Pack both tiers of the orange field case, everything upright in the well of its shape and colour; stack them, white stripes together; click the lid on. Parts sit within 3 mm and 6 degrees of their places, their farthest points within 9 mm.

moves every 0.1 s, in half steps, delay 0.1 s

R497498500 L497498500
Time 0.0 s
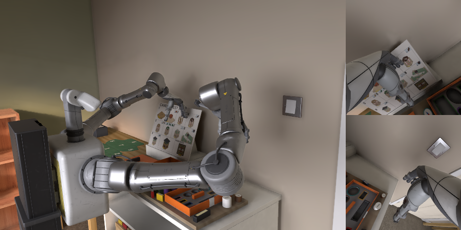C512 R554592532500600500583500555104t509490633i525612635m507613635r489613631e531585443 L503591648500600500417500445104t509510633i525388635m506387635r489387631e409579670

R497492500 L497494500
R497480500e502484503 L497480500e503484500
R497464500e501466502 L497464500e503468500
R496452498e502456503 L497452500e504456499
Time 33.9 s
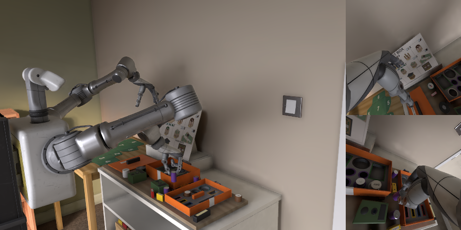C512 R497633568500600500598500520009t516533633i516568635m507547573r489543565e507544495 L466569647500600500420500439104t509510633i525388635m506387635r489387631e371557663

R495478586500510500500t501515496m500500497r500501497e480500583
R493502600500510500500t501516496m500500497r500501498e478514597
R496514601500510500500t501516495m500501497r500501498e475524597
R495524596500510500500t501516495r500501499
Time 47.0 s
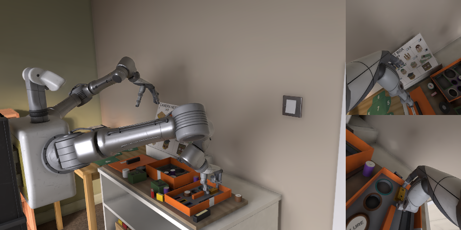C512 R539653557509599508579488560030t513519634i517582635m507548567r489547560e511554467 L466570647500600500420500439104t509510633i525388635m506387635r489387631e371557663

R497486500t500501500
R497478500t500501500m500499506r500498505
R506468495r500497507
R523460487498504501500m499501508r500497507
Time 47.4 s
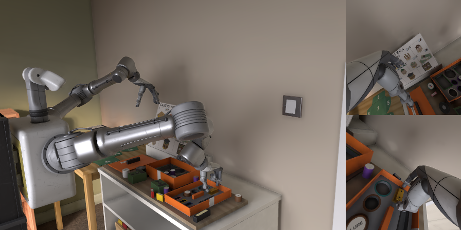C512 R539650557509599508579488560031t513518634i516583635m507548569r489546561e510553466 L466570647500600500420500439104t509510633i525388635m506387635r489387631e371557663

R545464476496510505500t501503501i500497500m499500508r500499507
R565474466494516509500t501504501i500496500
R577488459494518509500t501504500r500500503e498496501
R581500458494518509500t500505499i500494499
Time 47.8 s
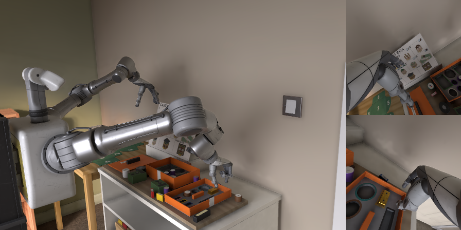C512 R550643551505600504584493553026t514521634i517580635m506547579r489544571e509549463 L466569647500600500420500439104t509510633i525388635m506387635r489387631e371557663

R571512464495516506500t500501500i499499500
R549524472496512505500t500504499i500495499
R528526484t500499500i500501500
R510520493500502500500t500499500
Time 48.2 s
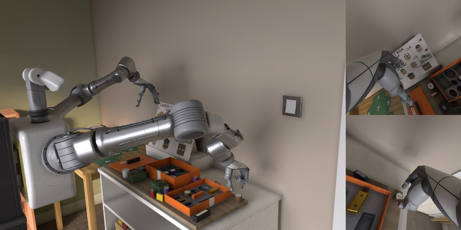C512 R564647544500600501590500545020t514525634i516576635m506547580r489544571e510552464 L466570647500600500420500439104t509510633i525388635m506387635r489387631e371557663

R500512497
hold
R497500500
hold
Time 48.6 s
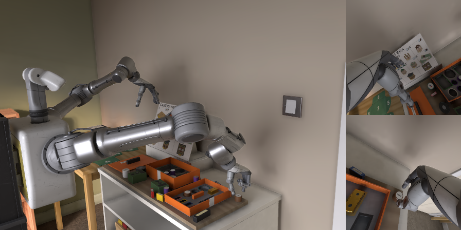C512 R565650544500600501590499544023t514524634i517578635m506547580r489544571e510554464 L466569647500600500420500439104t509510633i525388635m506387635r489387631e371557663

hold
hold
R496508501
R496516501497500500500
R497520500
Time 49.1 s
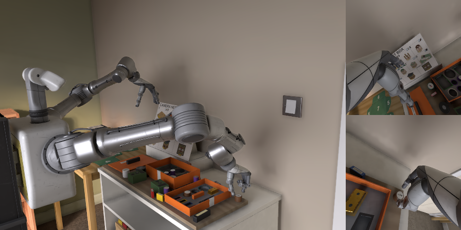C512 R565651544500600501590500544023t514523634i517578635m506547580r489544571e511554465 L466569647500600500420500439104t509510633i525388635m506387635r489387631e371557663

R499516498t500501500
R499510498t501504500i500497500
R497504500
Rt501504500
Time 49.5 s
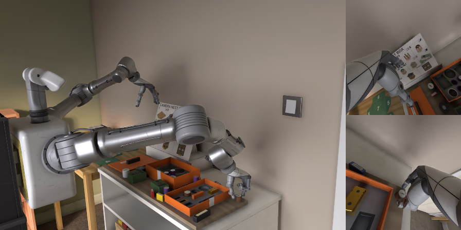C512 R565654544500600500590500544020t515526634i517577635m506547580r489544571e511556466 L466570647500600500420500439104t509510633i525388635m506387635r489387631e371557663

Rt500503500i499497500
Ri499497500
Rt500503500i499497500
Ri500496500
